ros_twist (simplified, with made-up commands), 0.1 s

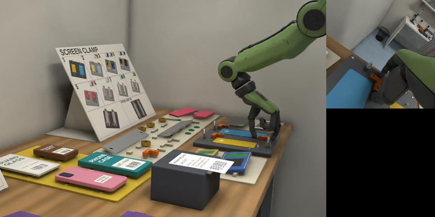R 355 -310 29, -1 -1 -100, -99 -15 2, 25, tips 15 19 124, 15 74 126, 6 43 74, -10 40 66. Base. Camera 32 881 345, 48 -85 -20, -87 -50 4

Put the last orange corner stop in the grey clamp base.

twist: {linear: {x: 0.027, y: -0.031, z: 0.128}, angular: {x: 0.08, y: 0.06, z: 0.24}}
gripper: {position: 0.026}
thumb: {thumb_x: 0.000, thumb_y: 0.000, thumb_z: 0.000}
index: {index_x: 0.001, index_y: 0.012, index_z: 0.000}
middle: {middle_x: 0.000, middle_y: 0.000, middle_z: 0.000}
ring: {ring_x: 0.000, ring_y: 0.000, ring_z: 0.000}
cmd_vel: {linear: {x: 0.000, y: 0.000}, angular: {z: 0.00}}
